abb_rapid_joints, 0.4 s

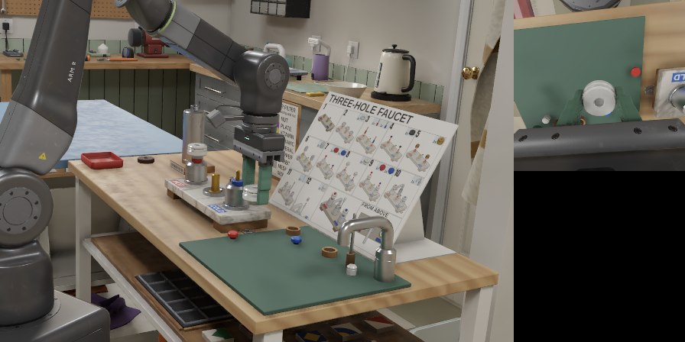R joints 20 26 92 0 62 8, 452 -211 123, -1 0 -100, 46 89 -1, 45. Torso joints 391. Base. Camera -631 -896 495, 82 52 -25, 55 -84 6
MoveAbsJ [19.7,26.3,91.6,-0.3,62.3,8.0], vmax, fine, tool0;
g_MoveTo 44.8;
Set_torso [391.4];
Set_base [0.0,0.0,0.0];

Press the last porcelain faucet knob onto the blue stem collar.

MoveAbsJ [9.3,28.9,83.0,0.1,68.3,18.2], vmax, fine, tool0;
g_MoveTo 34.9;
Set_base [-0.1,-0.1,0.0];
